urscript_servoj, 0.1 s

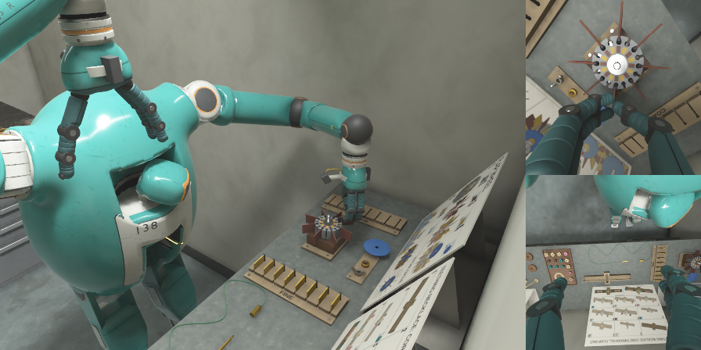R joints 118 63 -45 114 134 -115 5, 270 -140 436, 0 1 -100, 0 100 1, 126, tips 0 -75 146, 12 74 147, -12 74 147. L joints 39 72 -20 108 -102 98 170, 424 369 90, 4 -4 -100, -69 72 -6, 0, tips 0 7 144, 12 -6 146, -12 -6 146. Torso joints 473. Base. Camera 742 -399 660, -54 69 -48, 79 61 -2
servoj([2.0674, 1.1016, -0.7830, 1.9896, 2.3468, -2.0066, 0.0799]) # right
rq_move(0) # right
set_thumb([0.000, -0.075, 0.146]) # right
set_index([0.012, 0.074, 0.147]) # right
set_middle([-0.012, 0.074, 0.147]) # right
servoj([0.6763, 1.2504, -0.3506, 1.8931, -1.7737, 1.7074, 2.9636]) # left
rq_move(255) # left
set_thumb([0.000, 0.007, 0.144]) # left
set_index([0.012, -0.006, 0.146]) # left
set_middle([-0.012, -0.006, 0.146]) # left
set_torso([0.473])
set_base([0.000, 0.000, 0.0000])

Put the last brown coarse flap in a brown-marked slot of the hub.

servoj([0.6692, 1.2463, -0.3555, 1.8915, -1.7830, 1.6978, 2.9613]) # left
set_thumb([0.000, -0.021, 0.124]) # left
set_index([0.012, 0.019, 0.132]) # left
set_middle([-0.012, 0.019, 0.132]) # left
